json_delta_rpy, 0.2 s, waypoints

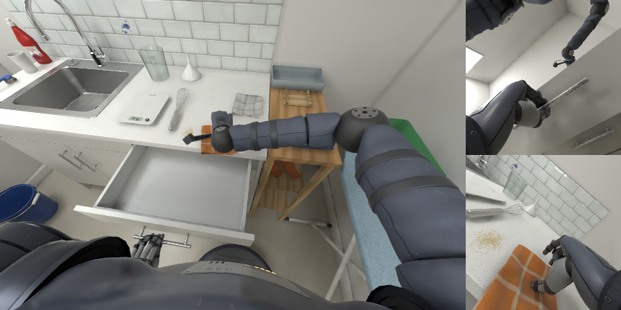R 580 140 943, 41 11 -91, 88 23 42, 41, tips 15 9 124, 15 85 125, 7 43 74, -10 40 66, -21 39 59. L 177 271 802, 98 -1 -21, -21 1 -98, 0, tips 17 -42 123, 22 -51 124, 7 -47 124, -12 -52 121, -27 -58 109. Base. Head 9 54. Camera 123 12 1420, 57 9 -81, 15 -99 0

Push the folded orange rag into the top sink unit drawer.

{"right": {"position": {"x": -14.7, "y": 0.0, "z": -0.1}, "grip": 0.45, "thumb": {"thumb_x": 0.0, "thumb_y": -3.0, "thumb_z": 0.0}, "index": {"index_x": 0.0, "index_y": 0.2, "index_z": 0.0}, "middle": {"middle_x": 0.0, "middle_y": 0.1, "middle_z": -0.3}, "ring": {"ring_x": 0.0, "ring_y": -0.1, "ring_z": 0.0}, "little": {"little_x": 0.2, "little_y": 0.0, "little_z": 0.1}}, "left": {"position": {"x": -2.0, "y": -1.0, "z": 2.9}, "rotation": {"roll": -0.4, "pitch": -0.2, "yaw": 0.0}, "thumb": {"thumb_x": 4.8, "thumb_y": -36.5, "thumb_z": -22.0}, "index": {"index_x": -2.4, "index_y": 19.5, "index_z": -11.0}, "middle": {"middle_x": -2.3, "middle_y": 8.0, "middle_z": -5.3}, "ring": {"ring_x": 0.4, "ring_y": 3.2, "ring_z": -1.9}, "little": {"little_x": 0.1, "little_y": 2.2, "little_z": -0.5}}}
